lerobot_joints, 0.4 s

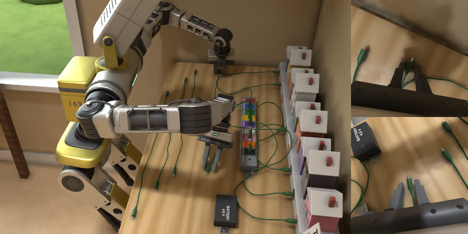R joints 104 11 -119 96 -75 98 3, 378 -128 19, -16 -55 -82, -96 27 0, 25. L joints 111 80 -121 105 -106 90 -55, 374 488 18, -5 34 -94, 99 17 1, 25. Torso joints 301. Base. Camera 417 -1077 951, -12 78 -61, 99 14 -2
{"right_j1.pos": 104.0, "right_j2.pos": 11.0, "right_j3.pos": -119.1, "right_j4.pos": 95.9, "right_j5.pos": -75.1, "right_j6.pos": 98.1, "right_j7.pos": 3.4, "right_grip.pos": 23, "left_j1.pos": 110.8, "left_j2.pos": 80.0, "left_j3.pos": -121.0, "left_j4.pos": 104.6, "left_j5.pos": -105.9, "left_j6.pos": 90.0, "left_j7.pos": -55.0, "left_grip.pos": 23, "t1.pos": 301.0, "forward.pos": 0.0, "left.pos": 0.0, "turn_left.pos": 0.0}

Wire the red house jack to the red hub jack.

{"right_j1.pos": 103.3, "right_j2.pos": 10.8, "right_j3.pos": -119.5, "right_j4.pos": 95.7, "right_j5.pos": -75.6, "right_j6.pos": 97.7, "right_j7.pos": 3.6, "right_grip.pos": 0, "left_j1.pos": 110.0, "left_j2.pos": 79.7, "left_j3.pos": -121.2, "left_j4.pos": 104.3, "left_j5.pos": -106.1, "left_j6.pos": 89.0, "left_j7.pos": -54.7, "left_grip.pos": 0, "t1.pos": 300.9, "forward.pos": 0.2, "left.pos": 0.1, "turn_left.pos": 0.0}
